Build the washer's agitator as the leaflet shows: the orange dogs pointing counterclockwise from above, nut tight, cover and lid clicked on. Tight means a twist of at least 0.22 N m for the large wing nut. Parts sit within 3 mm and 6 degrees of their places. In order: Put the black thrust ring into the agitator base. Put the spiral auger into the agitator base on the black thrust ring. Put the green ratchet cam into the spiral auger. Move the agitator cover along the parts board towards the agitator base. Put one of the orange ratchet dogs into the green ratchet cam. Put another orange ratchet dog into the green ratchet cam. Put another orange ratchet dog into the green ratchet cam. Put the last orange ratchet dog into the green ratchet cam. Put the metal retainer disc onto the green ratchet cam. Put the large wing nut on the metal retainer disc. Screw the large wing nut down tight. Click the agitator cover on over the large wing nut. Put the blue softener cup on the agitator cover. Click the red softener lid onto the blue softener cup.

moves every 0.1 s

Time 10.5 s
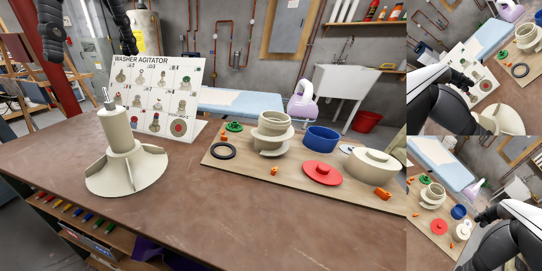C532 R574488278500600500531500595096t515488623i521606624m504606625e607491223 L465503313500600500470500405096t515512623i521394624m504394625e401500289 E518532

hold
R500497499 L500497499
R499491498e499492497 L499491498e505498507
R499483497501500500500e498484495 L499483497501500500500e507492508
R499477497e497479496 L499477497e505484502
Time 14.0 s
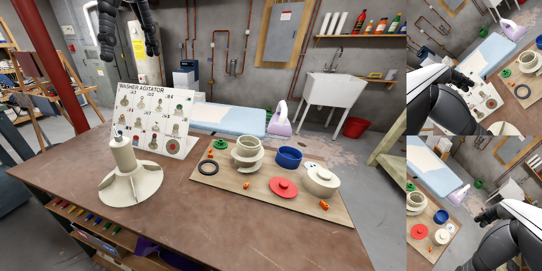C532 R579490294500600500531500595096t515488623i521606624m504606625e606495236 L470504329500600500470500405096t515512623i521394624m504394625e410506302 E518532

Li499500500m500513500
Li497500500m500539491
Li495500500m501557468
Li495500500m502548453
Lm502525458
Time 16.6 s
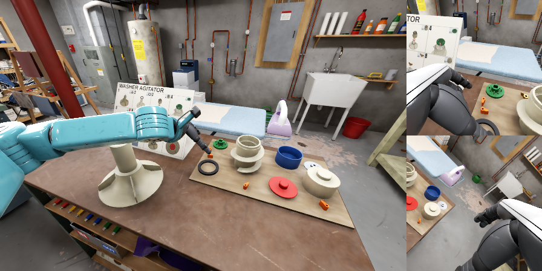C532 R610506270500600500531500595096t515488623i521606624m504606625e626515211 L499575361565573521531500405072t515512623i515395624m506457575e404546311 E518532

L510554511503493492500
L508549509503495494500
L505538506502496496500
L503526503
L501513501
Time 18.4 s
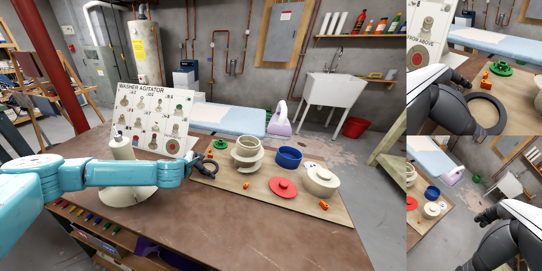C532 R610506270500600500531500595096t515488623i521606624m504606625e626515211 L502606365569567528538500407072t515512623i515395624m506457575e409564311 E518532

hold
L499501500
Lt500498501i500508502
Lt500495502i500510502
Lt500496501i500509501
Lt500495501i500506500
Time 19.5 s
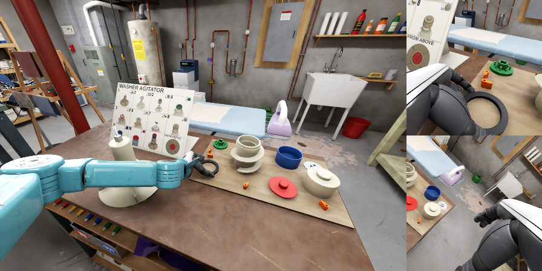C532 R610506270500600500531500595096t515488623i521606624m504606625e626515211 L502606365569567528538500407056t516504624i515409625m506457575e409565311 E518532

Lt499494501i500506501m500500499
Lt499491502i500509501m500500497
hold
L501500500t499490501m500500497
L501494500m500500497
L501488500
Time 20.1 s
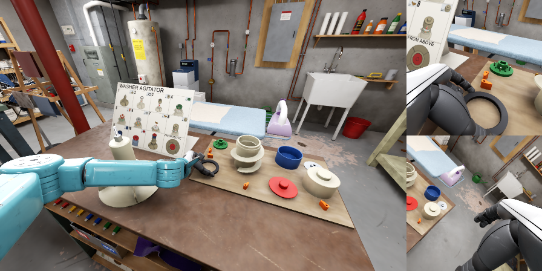C532 R610506270500600500531500595096t515488623i521606624m504606625e626515211 L502604365569567528538500407054t515502624i515409625m506456570e409565311 E518532

L500485500500500499500t500491501m500500497
L500486500
L500491500t501491501i500509500m500500497
hold
L500500500m500500497
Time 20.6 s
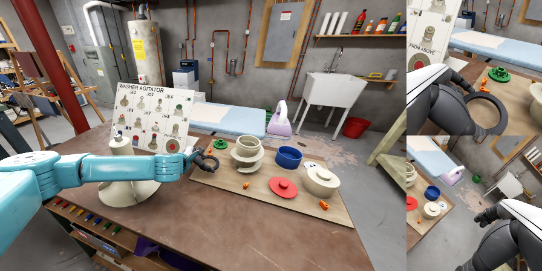C532 R610506270500600500531500595096t515488623i521606624m504606625e626515211 L502600365569567528538500407054t515502624i515409625m506456567e408562311 E518532

hold
L499499500
L495490500500502500500m500499498e494490499
L490479499500504500500
L480467498500508500500
L472459496500512500500
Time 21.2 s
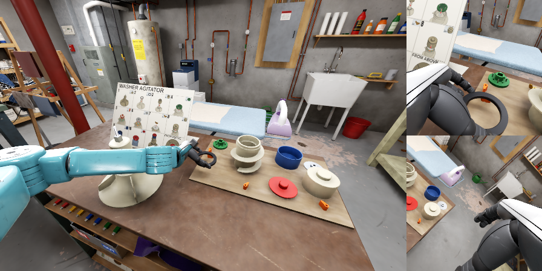C532 R610506270500600500531500595096t515488623i521606624m504606625e626515211 L499594365570567525534500406055t516502624i515409625m506456563e402557309 E518532

L466455496500515500500
L463453495500516500500
L461453495500517501500
L460454495500518500500
L458456496500518500500
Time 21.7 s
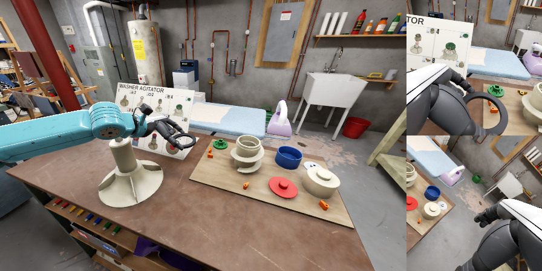C532 R610506270500600500531500595096t515488623i521606624m504606625e626515211 L481570361574567505507500400055t516502624i515409625m506455563e384544294 E518532

L456458496500519500500
L454461494499521500500
L452464493499522500500
L449469493500523500500
L447475493500525500500
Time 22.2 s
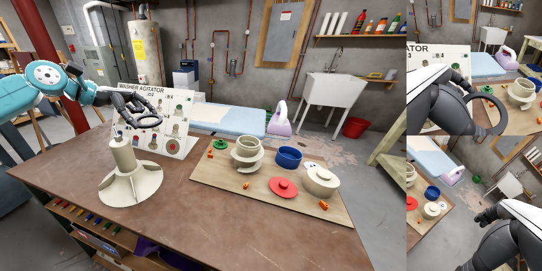C532 R610506270500600500531500595096t515488623i521606624m504606625e626515211 L456549357571567478471500404055t516502624i515409625m506455563e378542286 E518532

L449485492500524500500
L454495493499522500500e508494511
L469507495499515501500e507497510
L485514498499508501500e503501504
L495514499
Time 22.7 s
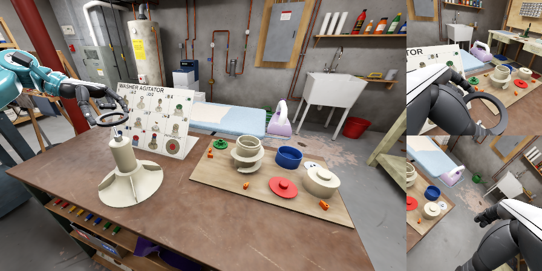C532 R610506270500600500531500595096t515488623i521606624m504606625e626515211 L433546353560567456440501420055t516502624i515409625m506455563e381540290 E518532

hold
hold
hold
L501507500
L501514500
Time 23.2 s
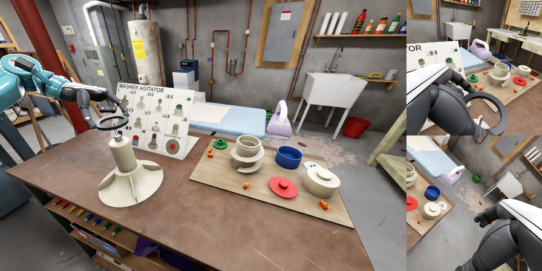C532 R610506270500600500531500595096t515488623i521606624m504606625e626515211 L433549353559567455439500421055t516502624i515409625m506455563e380541290 E518532

L500521500
L500525500
L500526500
L500524500
L500518500
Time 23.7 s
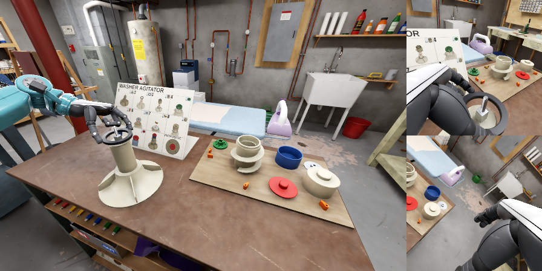C532 R610506270500600500531500595096t515488623i521606624m504606625e626515211 L433560353559567455439500421055t516502624i515409625m506455563e379544287 E518532

L500514500
L500514500t499491501i501509501
L500517500
L500520500
L500524500
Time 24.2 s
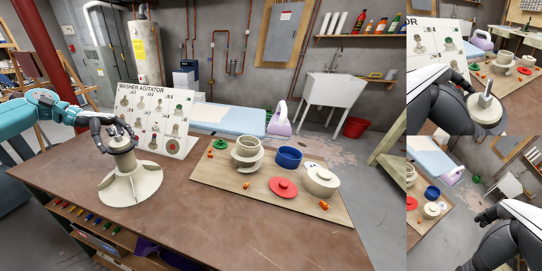C532 R610506270500600500531500595096t515488623i521606624m504606625e626515211 L433570353559567455439500421055t515502624i515409625m506455563e378546287 E518532

L500526500
L500526500
L500525500
L500524500
L500522500t501491501
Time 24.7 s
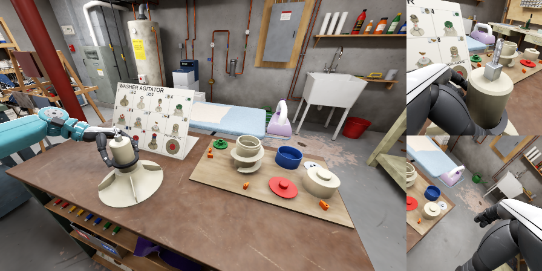C532 R610506270500600500531500595096t515488623i521606624m504606625e626515211 L433583353559567455439500421055t515502624i515409625m506455563e378548287 E518532

L500519500
L500515500
L500511500
hold
hold
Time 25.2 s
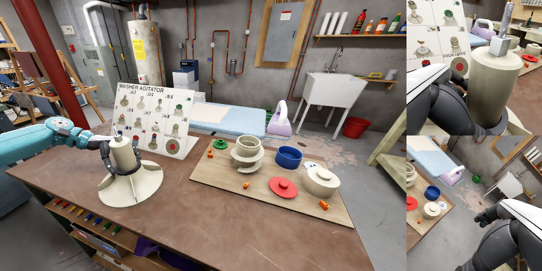C532 R610506270500600500531500595096t515488623i521606624m504606625e626515211 L433590353559567455439500421055t515502624i515409625m506455563e379550287 E518532

L500500500
hold
Lt501493501i500507500
Lt500498500i500502500
Lt500501500i500499500
Li500499500
Lt500502500i500498500
Lt500502500i500498500
Lt500505499i500493500m500500502
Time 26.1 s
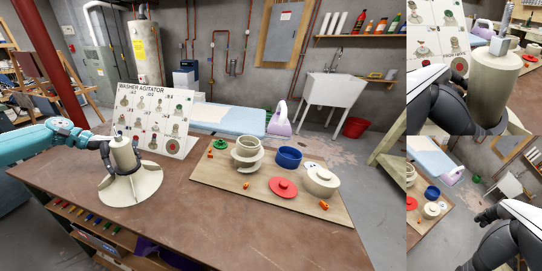C532 R610506270500600500531500595096t515488623i521606624m504606625e626515211 L433590353559567455439500421058t515505624i515407625m506455563e379550287 E518532

Lt500507499i501488499m500501505
Lm500502507
Li500494499m500501507
Lm500500506
hold
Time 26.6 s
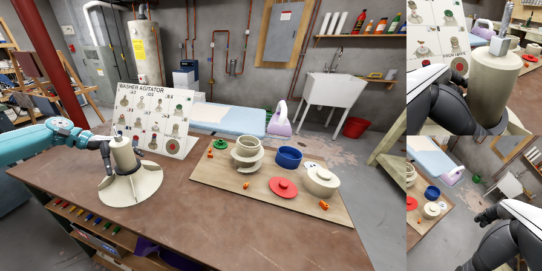C532 R610506270500600500531500595096t515488623i521606624m504606625e626515211 L433590353559567455439500421071t515512623i515395624m506457572e379550287 E518532

L499499501
L494493505m500500501
L489487509
L486484511
L484482512
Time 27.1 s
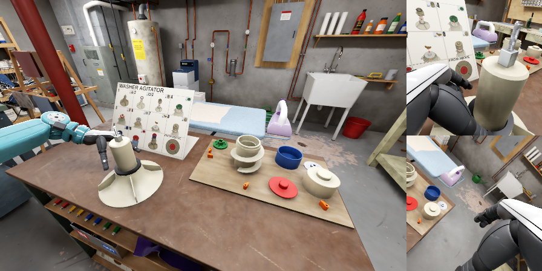C532 R610506270500600500531500595096t515488623i521606624m504606625e626515211 L429586356559567455439500421071t515512623i515396624m506457574e380550289 E518532

L485480512e508493512
L487477510
L491469507
L494462504
L498453502
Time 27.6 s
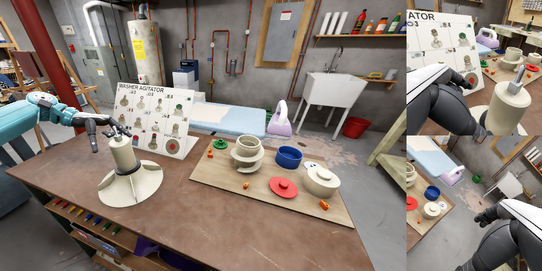C532 R610505270500600500531500595096t515488623i521606624m504606625e626515211 L423571361559567455439500421071t515512623i515396624m506457574e384545294 E518532

L500450501
L500458500
L500471500
L500485500
hold
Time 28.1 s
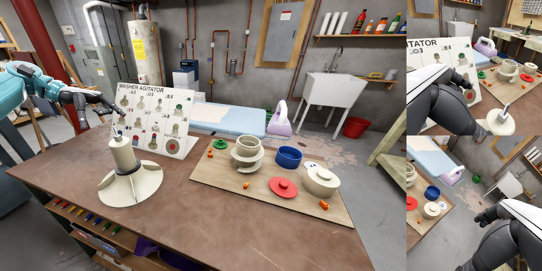C532 R610505270500600500531500595096t515488623i521606624m504606625e626515211 L423552361559567455439500421071t515512623i515396624m506457574e386540297 E518532

L500499500
L500500500
hold
Li501498499m500500504
Li504498500m499495523
Li507498500m499472544
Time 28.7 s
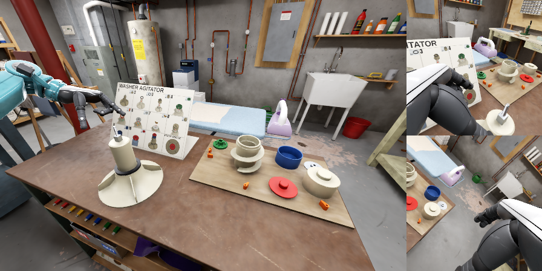C532 R610505270500600500531500595096t515488623i521606624m504606625e626515211 L423552361559567455439500421071t515512623i517397625m505456587e386540297 E518532

Li507497499m500448545
Lm501447529
Lm502460509
Li501497499m501480501
hold
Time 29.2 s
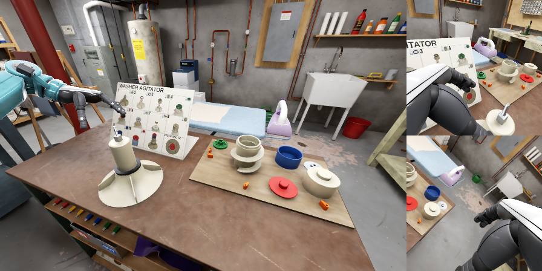C532 R610505270500600500531500595096t515488623i521606624m504606625e626515211 L423552361559567455439500421096t515512623i523397625m506395626e386540297 E518532

L501499500
L506491501501500501500
L515482501502500503500
L532482502504500505500
R500500500 L549487503506500508500e504492504
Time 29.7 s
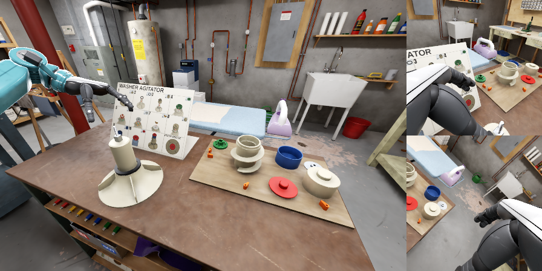C532 R610505270500600500531500595096t515488623i521606624m504606625e626515211 L430547361556571457439500421096t515512623i523396625m506394626e387538298 E518532

L559494504507500509500e507490507
L563499504508500509500
L564503504508500509500
L565505505508500510500
L565507505508500510500
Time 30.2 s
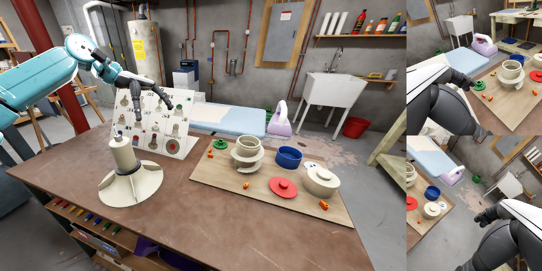C532 R610506270500600500531500595096t515488623i521606624m504606625e626515211 L465547365540586468439499421096t515512623i523396625m506394626e395534304 E518532

L564508504508500510500e530488519
L563509504508500509500e533487518
L563510504508500509500e539485518
L564512504508500510500
L564512504509500510500
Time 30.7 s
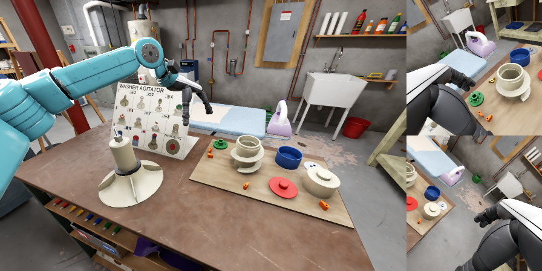C532 R610506270500600500531500595096t515488623i521606624m504606625e626515211 L499553368523595481438499421096t515512623i523396625m506394626e415527314 E518532

L563515504508500509500
L562516505508500509500
L561518505508499509500e562494505
L560521504508499509500e565496500
L556524503508500509500
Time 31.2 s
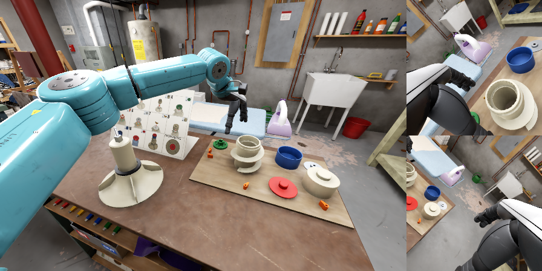C532 R610506270500600500531500595096t515488623i521606624m504606625e626515211 L528561370508599493439499421096t515512623i523396625m506394626e447524318 E518532

L547527504507500508500
L530526503
L515522502502500502500
L504514502
L501506501
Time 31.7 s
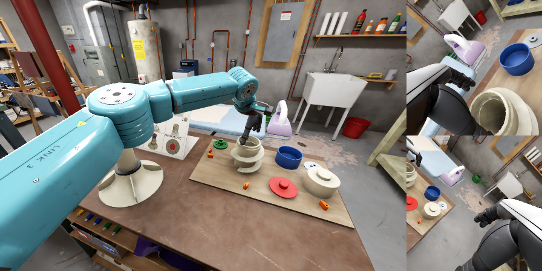C532 R610506270500600500531500595096t515488623i521606624m504606625e626515211 L542573371499600499438499421096t515512623i523396625m506394626e464529316 E518532

L500501500
hold
L499501500
L499506501501499500500
L500512501
L500514501
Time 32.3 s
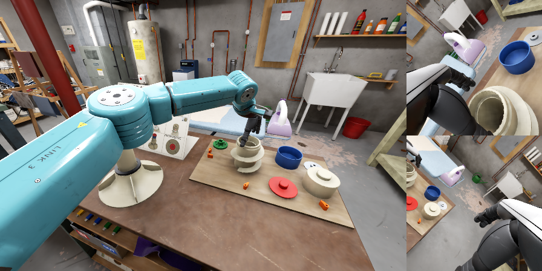C532 R610506270500600500531500595096t515488623i521606624m504606625e626515211 L542576372499600500439500421096t515512623i523396625m506394626e464530317 E518532

L500513500500500499500
L499513500
L499512500
L500507500
hold
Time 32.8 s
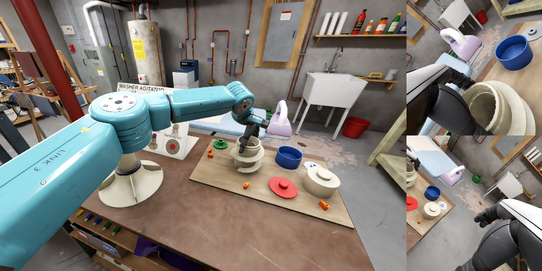C532 R610506270500600500531500595096t515488623i521606624m504606625e626515211 L542582372500600500439501421096t515512623i523396625m506394626e463533318 E518532

hold
Lt500496501i500505500m500505499
hold
Lt500494501m500504500
Lt500493500i501495498m500506500
Lt499497500m500506500
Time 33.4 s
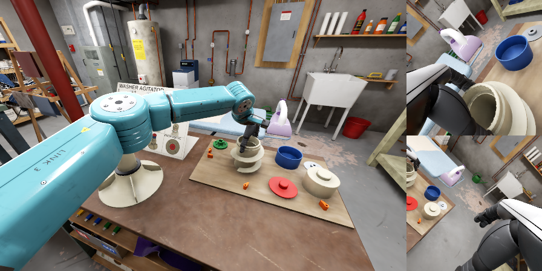C532 R610506270500600500531500595096t515488623i521606624m504606625e626515211 L542581372500600501439501421092t516507624i523401626m506399625e463533318 E518532

Lt499500500
Li500497499m500505500
Lt500491501i500499500m500503500
Lt501480501i500505501m500508500
Lt501470501i499510502m500512500
Lt501471500i499511502m500516499
